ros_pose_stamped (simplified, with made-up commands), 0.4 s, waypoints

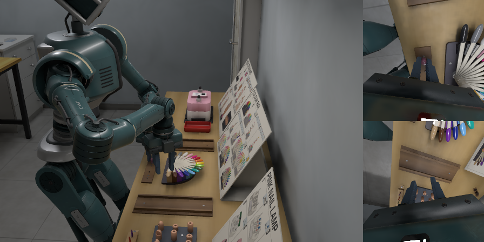R 337 -216 151, 1 0 -100, 87 50 0, 36. L 247 64 22, 0 1 -100, 94 -35 0, 13. Base. Camera 486 -1242 781, -8 91 -41, 100 8 -1
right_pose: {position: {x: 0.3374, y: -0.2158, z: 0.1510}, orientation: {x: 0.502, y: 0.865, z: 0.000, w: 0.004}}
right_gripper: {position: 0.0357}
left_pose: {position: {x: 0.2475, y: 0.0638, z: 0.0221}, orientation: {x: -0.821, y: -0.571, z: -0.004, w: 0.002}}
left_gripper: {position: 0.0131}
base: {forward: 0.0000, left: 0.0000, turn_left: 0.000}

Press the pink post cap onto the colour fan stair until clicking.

left_pose: {position: {x: 0.2474, y: 0.0638, z: 0.0321}, orientation: {x: -0.821, y: -0.571, z: -0.004, w: 0.002}}
left_gripper: {position: 0.0000}
base: {forward: -0.0001, left: -0.0002, turn_left: 0.000}
